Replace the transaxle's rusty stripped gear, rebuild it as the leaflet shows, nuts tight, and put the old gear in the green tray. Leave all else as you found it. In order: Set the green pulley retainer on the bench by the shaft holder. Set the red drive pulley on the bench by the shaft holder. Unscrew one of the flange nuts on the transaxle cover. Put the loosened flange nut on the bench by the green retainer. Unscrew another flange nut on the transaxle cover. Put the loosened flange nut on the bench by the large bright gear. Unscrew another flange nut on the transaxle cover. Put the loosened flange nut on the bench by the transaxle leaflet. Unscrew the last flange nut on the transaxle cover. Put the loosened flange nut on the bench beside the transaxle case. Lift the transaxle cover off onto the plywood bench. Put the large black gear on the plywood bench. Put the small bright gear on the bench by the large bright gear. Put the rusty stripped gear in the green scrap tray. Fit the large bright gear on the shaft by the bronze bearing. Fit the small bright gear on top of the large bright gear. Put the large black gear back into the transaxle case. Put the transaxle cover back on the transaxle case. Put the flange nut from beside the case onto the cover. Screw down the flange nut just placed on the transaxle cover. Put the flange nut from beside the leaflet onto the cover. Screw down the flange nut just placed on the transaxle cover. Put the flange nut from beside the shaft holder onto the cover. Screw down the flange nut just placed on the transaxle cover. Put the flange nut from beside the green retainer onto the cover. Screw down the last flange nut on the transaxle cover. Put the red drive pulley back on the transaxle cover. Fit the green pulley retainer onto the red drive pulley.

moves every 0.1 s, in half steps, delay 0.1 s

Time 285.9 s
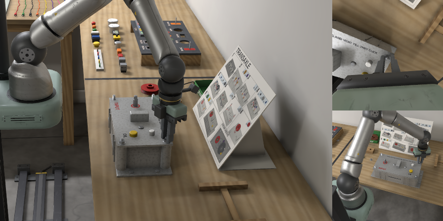C527 R511712617500600500562500421016e467608681

R500500500500504500515
hold
hold
hold
hold
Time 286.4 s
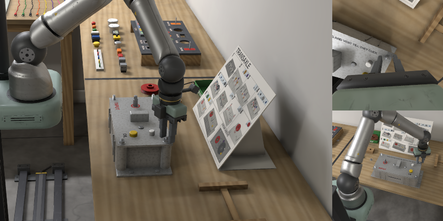C527 R511712617500600500561500421031e467608681

hold
R500478500500484500500
R500456502500466500500
R502454522500456500500
R506466550500448500500
R509484578500436500500
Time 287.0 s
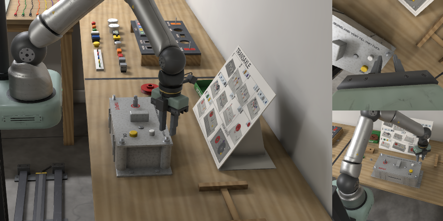C527 R511706618500600500573500432031e463603682

R510500598500426500500
R510512605500422500500
R511518607500420500500
R512522604500422500500
R512524604500422500500
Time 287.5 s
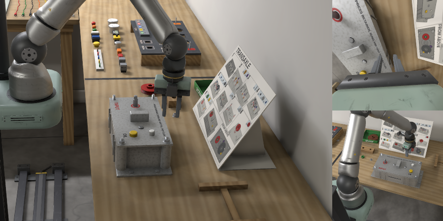C527 R514705645500600500600500500031e454595690

R512526604500422500500
R511526602500422500500
R511530602500422502500
R511532600500422502500
R511534600500422500500e511512528
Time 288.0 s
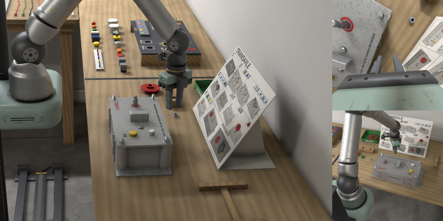C527 R517713674500600500572500569031e452595696

R511536600502422500500e513516528
R512542598502422500500
R510548588500426500500
R506548564500438500500
R505542538500454498500
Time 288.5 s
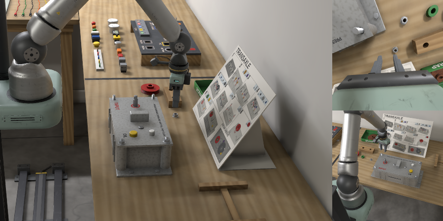C527 R520723699500600500513500599031e457601703

R502526516502476500500
hold
R500500500500500500500
hold
R500502500
